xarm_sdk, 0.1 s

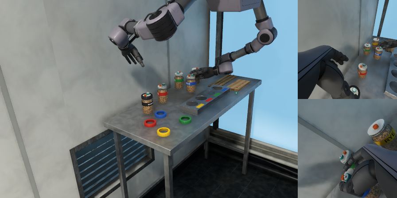R 323 -134 129, 43 90 -9, 87 -44 -23, 14, tips 15 26 124, 22 66 125, 5 44 71, -11 40 64, -27 37 58. L 351 331 321, -32 -38 -87, -77 64 0, 96, tips 15 12 123, 26 -105 124, 5 -106 125, -16 -106 122, -40 -102 103. Base. Camera -602 1303 687, 63 -67 -39, -75 -66 -7
right.set_servo_cartesian([323.4, -134.1, 129.2, -111.8, -75.4, -4.5])
right.set_gripper_position(122)
right.move_thumb(14.7, 26.4, 124.3)
right.move_index(22.2, 66.3, 125.2)
right.move_middle(5.0, 44.2, 71.5)
right.move_ring(-11.3, 40.2, 64.5)
right.move_little(-27.0, 37.4, 58.0)
left.set_servo_cartesian([351.0, 330.8, 320.9, 179.8, -29.9, -129.8])
left.set_gripper_position(850)
left.move_thumb(15.1, 12.0, 123.1)
left.move_index(25.9, -105.4, 124.4)
left.move_middle(5.0, -106.2, 125.3)
left.move_ring(-16.1, -106.3, 121.7)
left.move_little(-39.7, -102.0, 103.2)
base.move(0.0, 0.0, 0.0)

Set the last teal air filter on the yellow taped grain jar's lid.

right.set_servo_cartesian([315.3, -144.0, 136.4, -115.7, -75.2, 0.0])
right.set_gripper_position(125)
right.move_thumb(14.5, 26.2, 124.3)
right.move_index(21.8, 65.6, 125.1)
right.move_middle(5.0, 44.0, 73.3)
right.move_ring(-11.4, 40.1, 65.7)
right.move_little(-27.1, 37.7, 59.3)
left.set_servo_cartesian([351.2, 330.6, 321.0, 179.8, -29.9, -129.8])
left.move_thumb(15.0, 11.9, 123.1)
base.move(0.0, 0.2, 0.0)
